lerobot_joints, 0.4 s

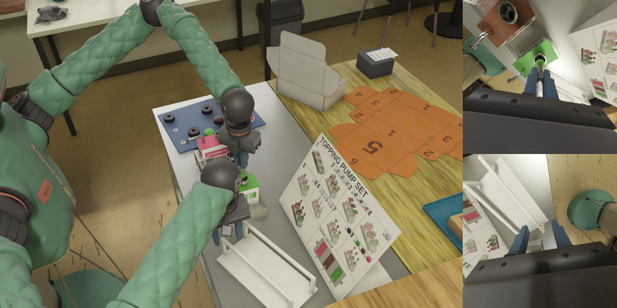R joints 120 61 -108 121 -74 90 -42, 639 -302 201, 0 0 -100, -99 -17 0, 46. L joints 118 22 -108 102 114 -78 125, 718 -51 204, 0 0 -100, 79 -61 0, 12. Torso joints 520. Camera 597 -959 1082, 8 73 -68, 99 -16 -6
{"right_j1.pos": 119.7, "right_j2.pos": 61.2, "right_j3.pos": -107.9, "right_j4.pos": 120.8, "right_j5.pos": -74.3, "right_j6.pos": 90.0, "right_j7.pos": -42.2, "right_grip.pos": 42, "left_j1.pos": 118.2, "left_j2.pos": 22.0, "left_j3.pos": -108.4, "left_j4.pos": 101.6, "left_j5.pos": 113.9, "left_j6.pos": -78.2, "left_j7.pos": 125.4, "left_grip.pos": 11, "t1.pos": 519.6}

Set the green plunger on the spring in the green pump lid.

{"right_j1.pos": 119.7, "right_j2.pos": 61.1, "right_j3.pos": -107.9, "right_j4.pos": 120.7, "right_j5.pos": -74.3, "right_j6.pos": 90.0, "right_j7.pos": -42.2, "right_grip.pos": 42, "left_j1.pos": 118.1, "left_j2.pos": 22.3, "left_j3.pos": -108.5, "left_j4.pos": 101.8, "left_j5.pos": 113.7, "left_j6.pos": -78.1, "left_j7.pos": 125.4, "left_grip.pos": 7, "t1.pos": 519.6}
